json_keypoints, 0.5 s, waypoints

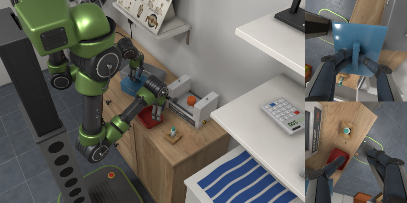R 370 -138 198, -4 -3 -100, -81 -59 5, 55, tips 0 -37 145, 12 36 147, -12 36 147. L 412 144 201, -6 -3 -100, 94 33 -7, 7, tips 0 11 144, 12 -13 146, -12 -13 146. Base. Camera -162 -921 1232, 38 60 -71, 84 -55 -2
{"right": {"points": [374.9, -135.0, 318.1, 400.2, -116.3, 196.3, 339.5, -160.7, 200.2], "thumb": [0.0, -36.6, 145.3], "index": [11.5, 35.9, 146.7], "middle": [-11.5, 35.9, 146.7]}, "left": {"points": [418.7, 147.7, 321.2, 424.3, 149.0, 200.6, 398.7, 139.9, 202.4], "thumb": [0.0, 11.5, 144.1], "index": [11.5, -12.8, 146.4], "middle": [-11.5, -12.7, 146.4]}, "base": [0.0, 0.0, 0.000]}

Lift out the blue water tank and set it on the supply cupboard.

{"right": {"points": [375.5, -135.4, 317.9, 401.0, -116.4, 196.1, 339.9, -161.1, 200.0], "thumb": [0.0, -37.6, 145.3], "index": [11.5, 36.2, 146.7], "middle": [-11.5, 36.2, 146.7]}, "left": {"points": [430.7, 183.6, 218.7, 433.4, 183.8, 98.3, 414.6, 177.0, 99.6], "thumb": [0.0, -18.0, 126.7], "index": [11.5, 14.2, 132.4], "middle": [-11.5, 14.3, 132.4]}, "base": [-0.1, -0.3, 0.000]}
